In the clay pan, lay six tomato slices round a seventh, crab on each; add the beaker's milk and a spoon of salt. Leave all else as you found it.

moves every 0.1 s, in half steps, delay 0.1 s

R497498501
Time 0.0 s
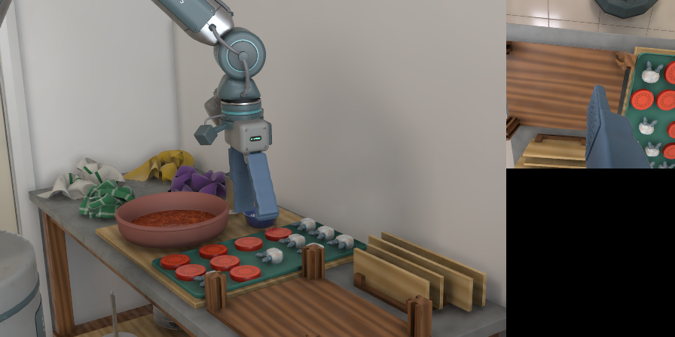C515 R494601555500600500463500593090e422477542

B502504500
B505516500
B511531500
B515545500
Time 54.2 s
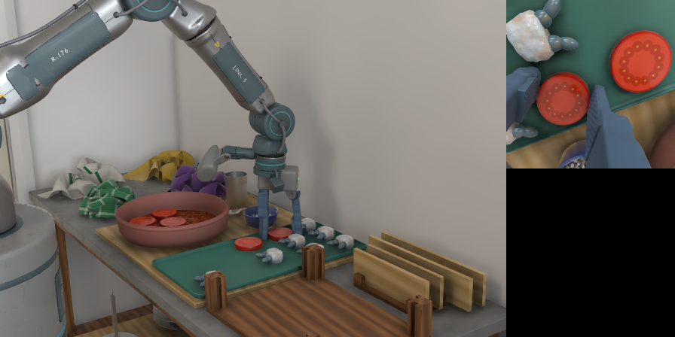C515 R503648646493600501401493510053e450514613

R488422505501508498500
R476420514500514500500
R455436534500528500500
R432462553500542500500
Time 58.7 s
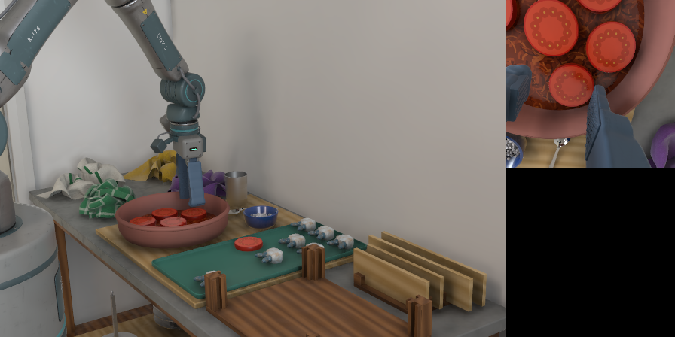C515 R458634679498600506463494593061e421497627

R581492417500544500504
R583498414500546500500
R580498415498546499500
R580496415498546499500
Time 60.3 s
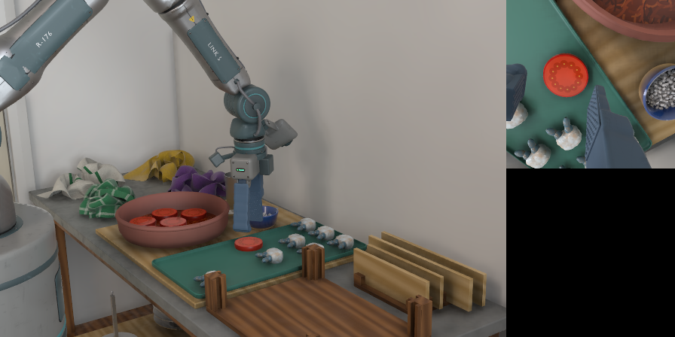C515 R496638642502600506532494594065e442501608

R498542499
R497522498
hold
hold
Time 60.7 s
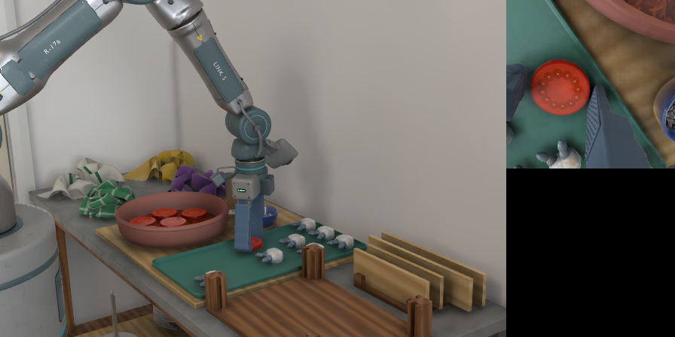C515 R496648642502600506532494594065e446507610

R500498500500500500487
hold
hold
hold
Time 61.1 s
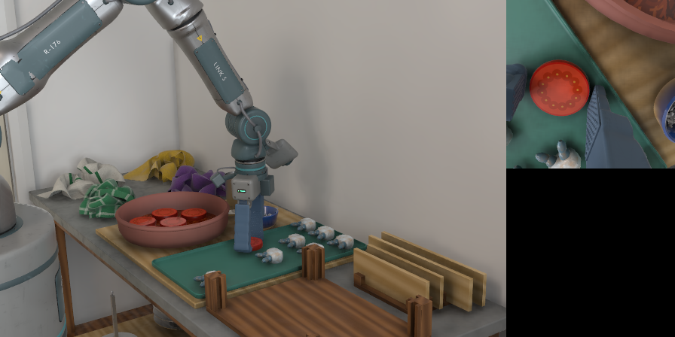C515 R496648642502600506532494594064e446507610

hold
hold
hold
hold
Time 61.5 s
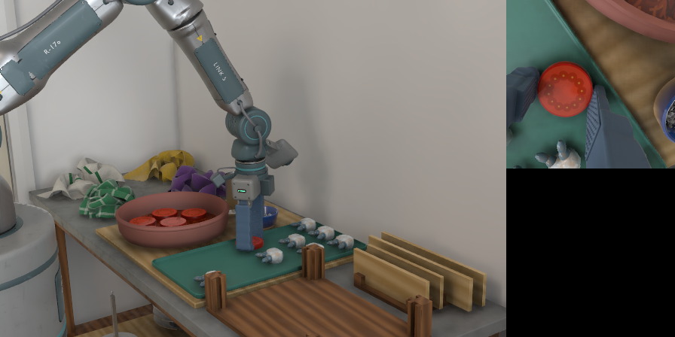C515 R496648642502600506532494594054e446507610

hold
hold
hold
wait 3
R498474499
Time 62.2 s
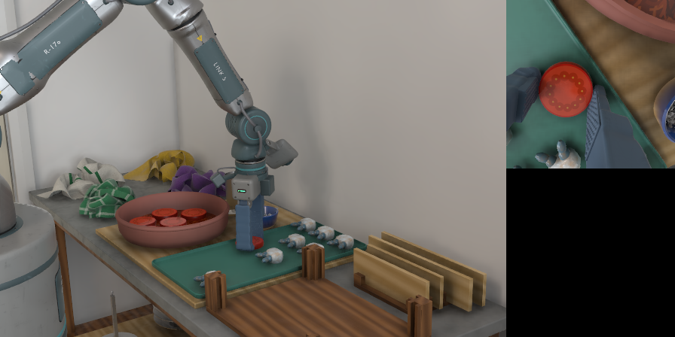C515 R496648642502600506532494594053e446507610

R496448500
R491424504500498500500
R480420514500496500500
R463436536500490500500
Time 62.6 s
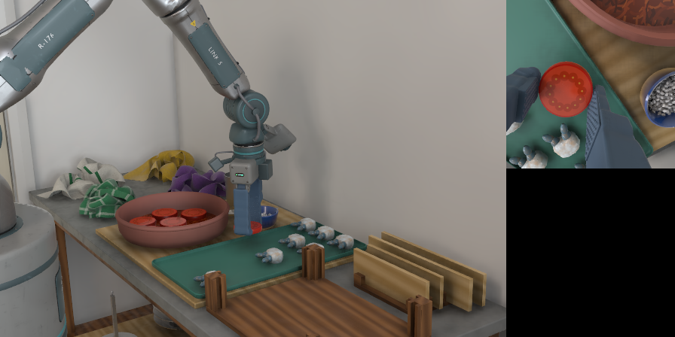C515 R495637643502600506531494595053e442501608

R442458556500486500500
R427480569500482500500
R424492571500480500500
R425498569500480500500
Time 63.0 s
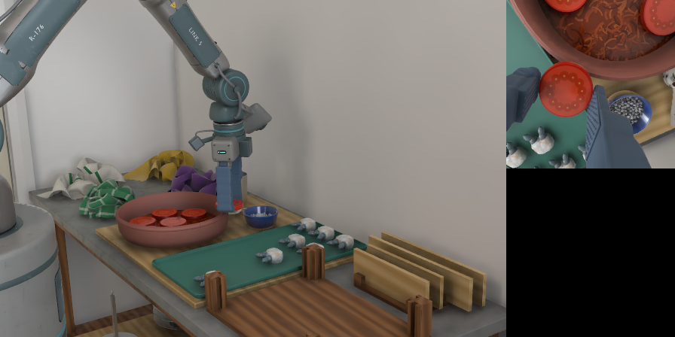C515 R483630654502600506521494598053e432495611

R429500565501482503500
R449512547501488503500
R471522525502492501500
R489518507
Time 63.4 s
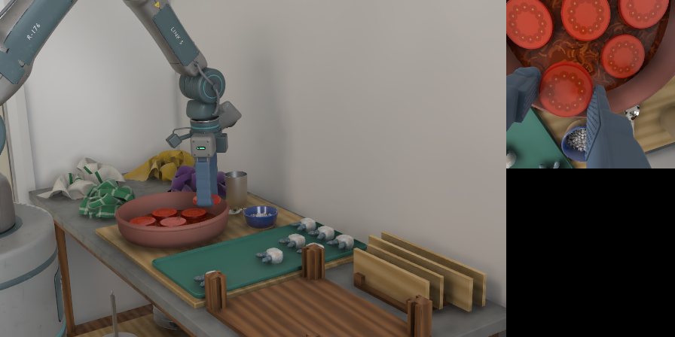C515 R471632666501600506511494599053e426494619

hold
hold
R499514497
R499534497500498500500
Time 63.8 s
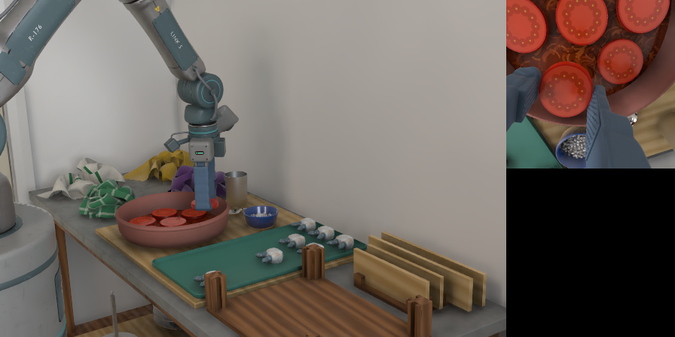C515 R470634667501600506509494599053e426496620

R499544497
R501538498
R499528497
R499518497
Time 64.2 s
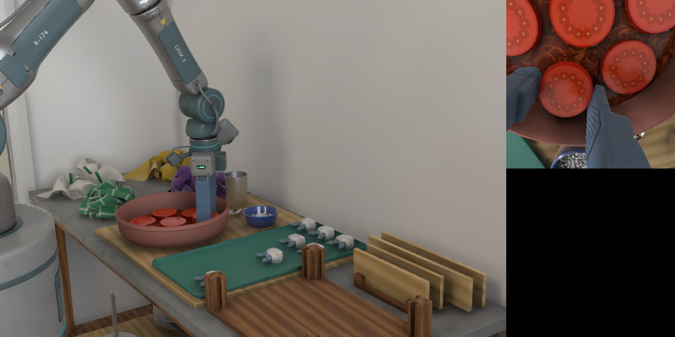C515 R470643667501600506509494599053e429500623

R498508496
hold
hold
hold
R498496499500500500508
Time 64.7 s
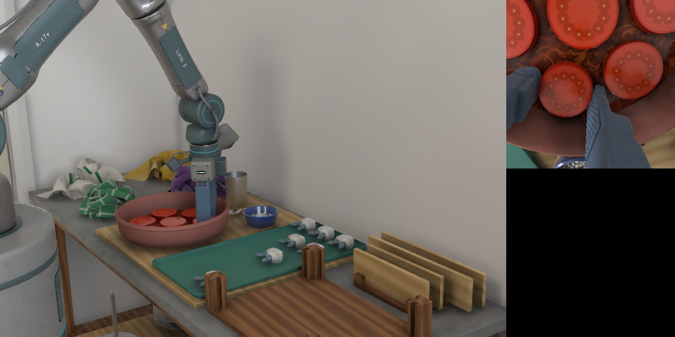C515 R470645666501600506509494599053e431502624

hold
hold
R499498497
R499484497
